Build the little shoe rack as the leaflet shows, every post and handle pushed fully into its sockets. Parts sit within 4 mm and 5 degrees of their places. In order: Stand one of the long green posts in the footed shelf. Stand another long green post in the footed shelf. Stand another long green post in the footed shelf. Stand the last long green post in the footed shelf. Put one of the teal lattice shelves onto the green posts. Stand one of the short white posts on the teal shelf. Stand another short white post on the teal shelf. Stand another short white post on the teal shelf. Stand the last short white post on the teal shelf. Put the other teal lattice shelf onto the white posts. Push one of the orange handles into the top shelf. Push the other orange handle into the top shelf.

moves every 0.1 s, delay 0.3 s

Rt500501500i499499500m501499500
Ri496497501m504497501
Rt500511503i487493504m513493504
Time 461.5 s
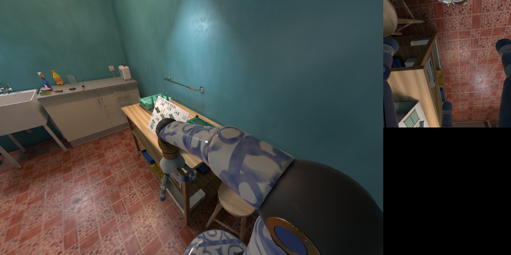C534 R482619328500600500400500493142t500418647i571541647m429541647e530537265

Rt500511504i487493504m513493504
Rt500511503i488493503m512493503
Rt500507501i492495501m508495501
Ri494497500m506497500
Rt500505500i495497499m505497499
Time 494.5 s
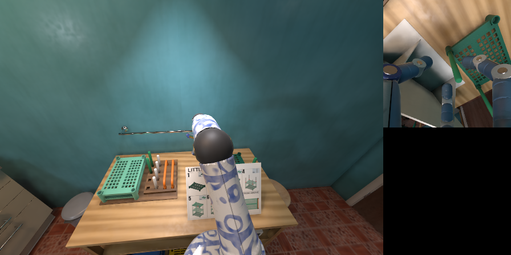C534 R513645389512599509585485551049t500467647i529516646m472516646e511555306

R462502502504481498500
R461502502504481499500
R462503503504481499500
R461503503504481499500
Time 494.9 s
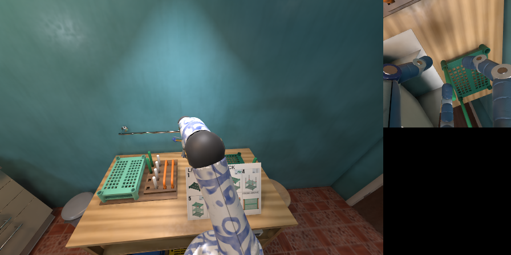C534 R496646390512598517566479572049t500467647i529516646m472516646e506555305

R462502503505481499500
R462502502505481500500
R462502502505481500500
R462502503504481500500
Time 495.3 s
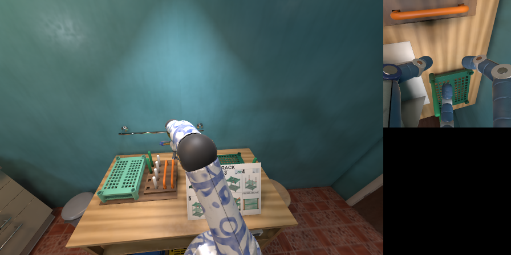C534 R479647392508596526543474586049t500467647i529516646m472516646e501557304

R462502502504481501500
R462502503505481501500
R462502503505481501500
R462502503504481502500
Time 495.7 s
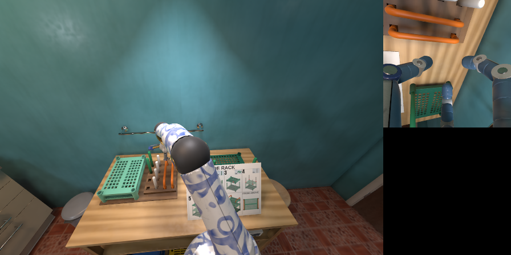C534 R462648393499595533517468593049t500467647i529516646m472516646e498559305

R463503503504481502500
R463502503504481502500
R462503502504481502500
R463505503504481503500
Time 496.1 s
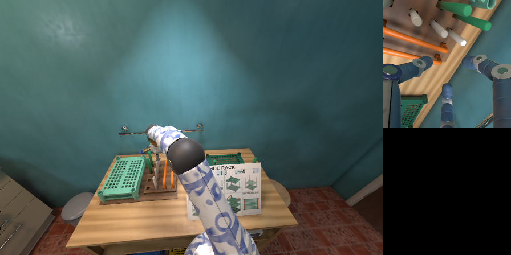C534 R446649395488592537491462592049t500467647i529516646m472516646e495563307

R468508503503484503500
R479511503502489502500
R488512501501494502500
R496507500501497501500
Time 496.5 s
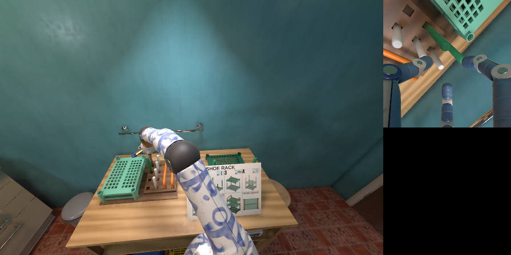C534 R430651396476590536469457585049t500467647i529516646m472516646e493569312

hold
hold
R501507499t500505499i497498500m502499500
R501515499t500510499i492496500m507496500
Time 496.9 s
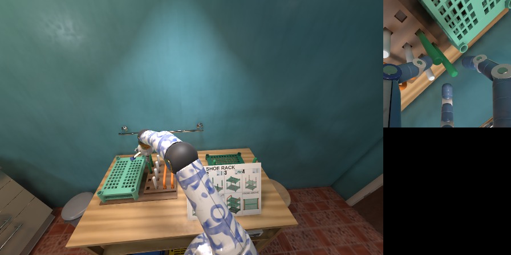C534 R426654396473589536464456582049t500467647i529516646m472516646e492572314

R501521499t500512500i490494500m509494500
R501524498t500511500i490494500m510494500
R501522499t500511500i490494500m510494500
R500517500i490494500m510495500
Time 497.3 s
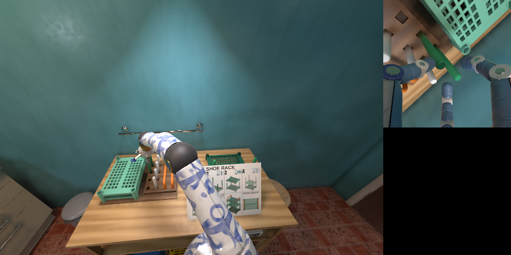C534 R427660396473589536464456582035t500476646i523513646m477513646e492573315

R500509500i496498500m504498500
Rt500500499i498499499
Rt500508496i487493492m513493492
Rt500516491i476487484m524486484
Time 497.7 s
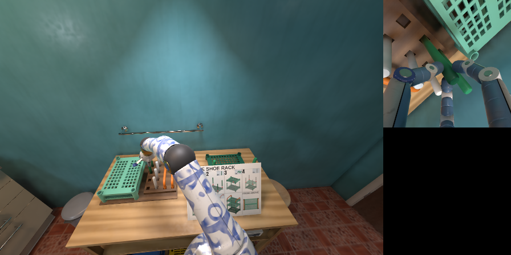C534 R427667396472589536464456582016t500486646i515508648m485509648e490576316

Rt500522487i470484477m530483477
Rt500520488i471485478m529484478
Ri471486479
hold
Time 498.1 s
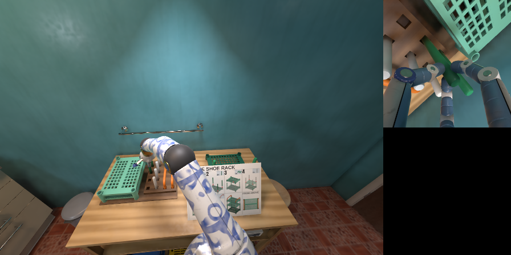C534 R427667396473589536464456582012t500488645i513506646m486508646e490576316

hold
R500491500
R500483500
R501478499
R501477500
R500478500i471487479
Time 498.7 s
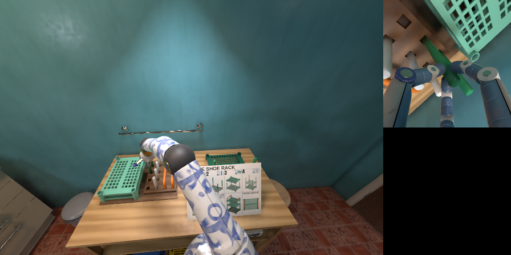C534 R427665396473589536464456582012t500489645i513506646m486508646e491574315

R500477499
R500474497
R501469496
R504460495499500500500
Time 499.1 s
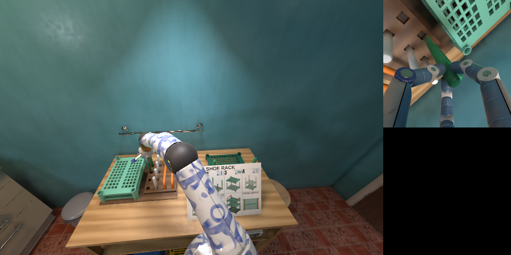C534 R427656396472589536464456582012t500489645i513506646m486507646e493570313

R509453494498500499500
R519453498t500518489i470488479m530484478
R528459503498499499500
R539474510498499498500
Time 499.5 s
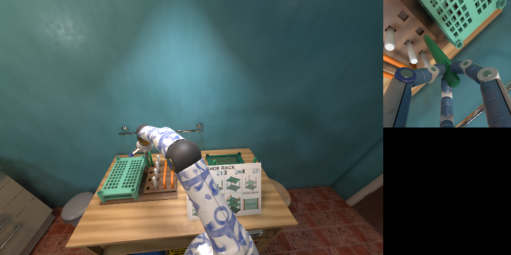C534 R428641394472589535464456582012t500489645i513506646m486507646e496564309

R547490516
R550503519499500499500
R550510520499499499500
R549515520498499499500
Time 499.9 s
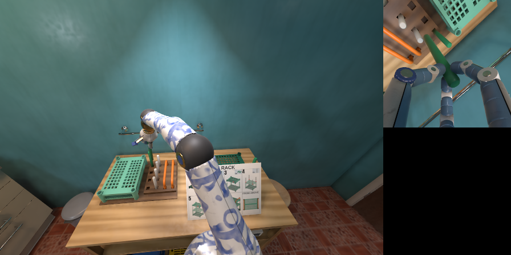C534 R442626396474591533463459583012t500489645i513507646m486507646e505558309

R548517519498500498500
R548518518
R548517518t500518490i470488479m531485477
R549516518499500499500
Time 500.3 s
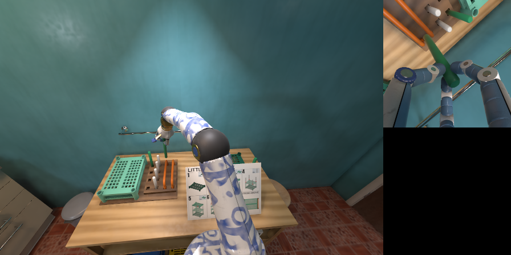C534 R463631404474591531461461583012t500489645i513507646m486507646e515558313

R549516518
R549515518
R549513518499500499500
R550513518
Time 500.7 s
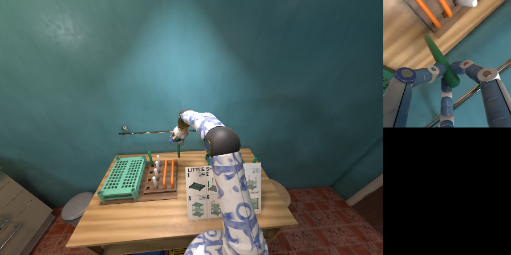C534 R484639412476592530461462584012t500489645i513507646m486507646e524561318

R549512520499499498500
R548512521
R547513522499500499500
R545515523499500498500
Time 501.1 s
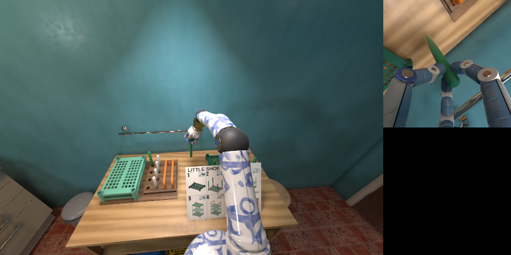C534 R505645419477593529460464584012t500489645i513507646m486507646e533567324

R541515523499499498500
R531513518
R522510513500500499500
R511505507
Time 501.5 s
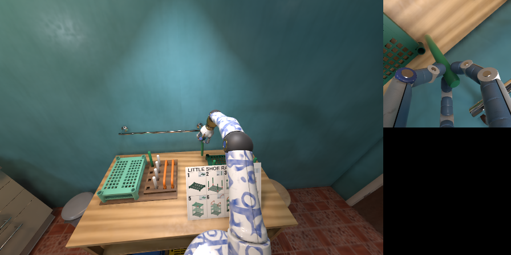C534 R525651429479594526458467585012t500489645i513507646m486507646e540579333

hold
Rt500517490i470489478m531486477
hold
hold
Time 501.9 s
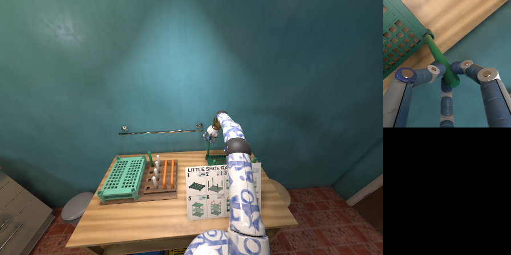C534 R533654433479594525458468585012t500489645i513507646m486507646e543586336

hold
R500501499502500501500
R501503498504500502500
R502504498505500502500
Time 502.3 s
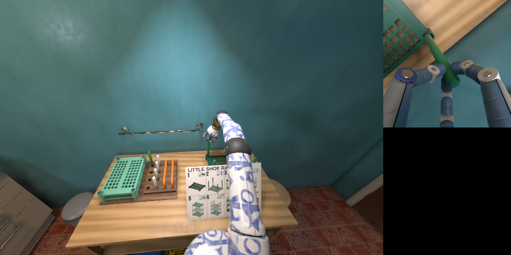C534 R533654433479594526458468585012t500489645i512507646m486508646e543586336

R501505498505500502500t499516491
R500507498504500502500
R501509499
R500511499
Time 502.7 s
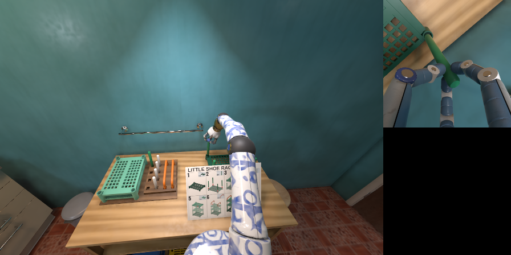C534 R533656433477592532459461582012t500489645i512507646m486508646e545581333

R499512500
R500511500
R500510500
R500506500
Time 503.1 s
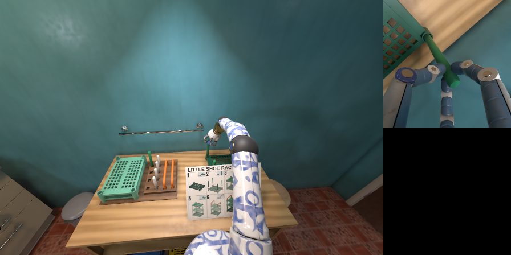C534 R534661432476591533459459582012t500489645i512507646m486508646e546581333

hold
R500503500t499515491m532486476
hold
Rt499511494i477490485m525489483
